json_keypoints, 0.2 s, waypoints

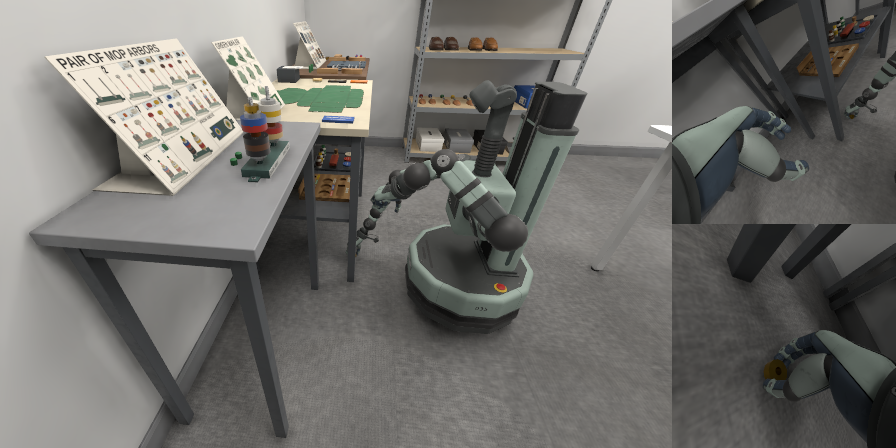R 526 -212 20, 1 0 -100, 85 53 0, 25, tips 13 19 105, 20 56 105, 6 56 105, -8 34 49. L 406 260 636, -15 -30 -94, -91 42 1, 44, tips 13 -11 104, 20 -68 106, 5 -68 105, -8 -34 55. Base. Camera 477 1101 1150, 9 -81 -57, -99 -11 0
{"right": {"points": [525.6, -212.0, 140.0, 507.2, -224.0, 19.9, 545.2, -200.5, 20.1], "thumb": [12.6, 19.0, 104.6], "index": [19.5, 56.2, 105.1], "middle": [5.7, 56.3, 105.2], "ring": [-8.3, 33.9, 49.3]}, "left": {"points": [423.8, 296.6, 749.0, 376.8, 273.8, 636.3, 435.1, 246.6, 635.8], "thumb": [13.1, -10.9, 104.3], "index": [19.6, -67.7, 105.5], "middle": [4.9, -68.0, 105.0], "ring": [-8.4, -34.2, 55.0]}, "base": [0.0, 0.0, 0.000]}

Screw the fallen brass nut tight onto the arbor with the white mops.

{"right": {"points": [509.9, -222.9, 196.1, 497.8, -230.9, 76.0, 523.1, -215.3, 76.1], "thumb": [12.8, 28.5, 102.7], "index": [18.8, 52.2, 104.1], "middle": [5.5, 50.0, 103.2], "ring": [-8.3, 34.9, 47.6]}, "left": {"points": [423.4, 296.4, 750.0, 376.5, 274.0, 637.2, 434.4, 246.4, 636.8], "thumb": [12.7, -10.4, 104.6], "index": [19.6, -67.0, 105.5], "middle": [5.2, -69.6, 105.0], "ring": [-8.4, -34.2, 55.1]}, "base": [-0.5, -0.5, 0.000]}
